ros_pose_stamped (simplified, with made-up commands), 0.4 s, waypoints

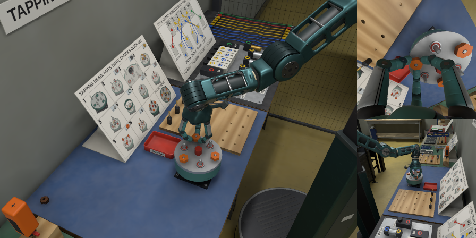R 135 484 95, 0 0 -100, -84 54 0, 24, tips 0 -21 152, 17 10 151, -18 10 152. Base. Camera -535 771 846, 70 -23 -68, -32 -95 -1
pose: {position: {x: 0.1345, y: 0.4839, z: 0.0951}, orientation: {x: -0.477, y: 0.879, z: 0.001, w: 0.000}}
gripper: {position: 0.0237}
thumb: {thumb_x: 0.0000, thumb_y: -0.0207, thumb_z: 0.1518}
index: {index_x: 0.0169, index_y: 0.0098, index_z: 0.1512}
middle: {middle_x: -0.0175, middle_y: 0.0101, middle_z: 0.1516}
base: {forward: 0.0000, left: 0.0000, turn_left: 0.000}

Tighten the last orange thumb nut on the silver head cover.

pose: {position: {x: 0.1358, y: 0.4821, z: 0.0960}, orientation: {x: -0.391, y: 0.920, z: -0.001, w: 0.000}}
gripper: {position: 0.0089}
thumb: {thumb_x: 0.0000, thumb_y: -0.0092, thumb_z: 0.1468}
index: {index_x: 0.0053, index_y: 0.0026, index_z: 0.1448}
middle: {middle_x: -0.0044, middle_y: 0.0026, middle_z: 0.1446}
